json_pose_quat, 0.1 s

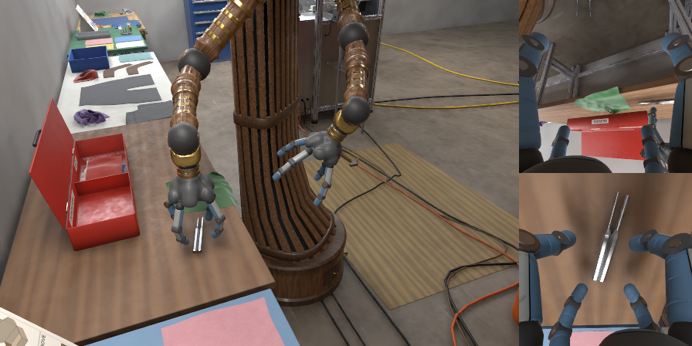R 62 -820 904, 0 0 -100, 100 2 0, 108, tips 0 -69 179, 58 0 179, 0 59 179, -57 0 179. L 245 -494 943, -53 -20 -82, 79 -46 -40, 195, tips 0 109 179, 110 0 179, 0 -110 179, -110 0 179. Base. Camera 654 -1505 1599, -42 75 -51, 88 47 -3
{"right": {"position": [0.062, -0.820, 0.904], "rotation": [0.001, 0.698, 0.716, 0.002], "gripper": 0.108, "thumb": [0.000, -0.069, 0.179], "index": [0.058, 0.000, 0.179], "middle": [0.000, 0.059, 0.179], "ring": [-0.057, 0.000, 0.179]}, "left": {"position": [0.245, -0.494, 0.943], "rotation": [0.063, -0.804, -0.514, 0.293], "gripper": 0.195, "thumb": [0.000, 0.109, 0.179], "index": [0.110, 0.000, 0.179], "middle": [0.000, -0.110, 0.179], "ring": [-0.110, 0.000, 0.179]}, "base": [0.000, 0.000, 0.000]}

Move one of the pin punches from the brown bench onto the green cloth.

{"right": {"position": [0.063, -0.820, 0.903], "rotation": [0.000, 0.705, 0.710, 0.002], "gripper": 0.085, "thumb": [0.000, -0.057, 0.179], "index": [0.045, 0.000, 0.179], "middle": [0.000, 0.046, 0.179], "ring": [-0.044, 0.000, 0.179]}, "left": {"position": [0.244, -0.494, 0.943]}}
